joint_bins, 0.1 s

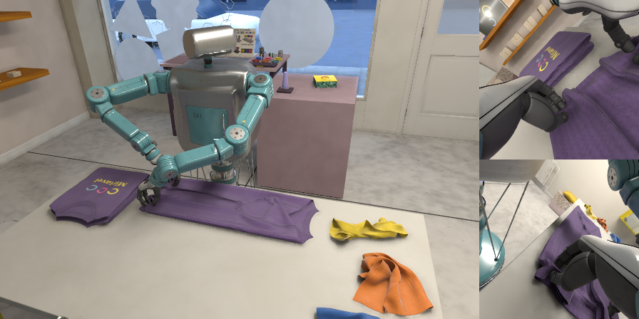R joints 96 44 -123 118 86 -24 -22, 361 -90 817, 0 3 -100, 1 100 3, 6, tips 16 39 122, 21 60 124, 4 61 124. L joints 73 1 -77 53 -90 56 131, 528 -91 818, 0 -2 -100, 0 100 -2, 7, tips 16 -39 122, 21 -60 124, 4 -63 124. Torso joints 278. Base. Camera 1466 635 1618, -82 -30 -48, -32 95 -4

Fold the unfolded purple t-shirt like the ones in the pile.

128 128 128 128 127 128 129 41 128 128 128 128 129 128 128 129 129 128 129 128 129 128 128 128 17 128 128 128 128 128 128 128 129 128 128 128 128 128
